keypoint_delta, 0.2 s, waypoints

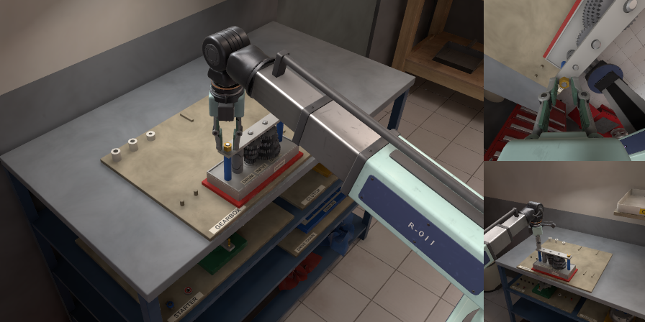R -24 662 815, 0 100 0, 100 0 -4, 24. Base. Camera 826, 1 66 75, 100 -1 0

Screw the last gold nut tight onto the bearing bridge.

R500500500500500499500500501 B500500500
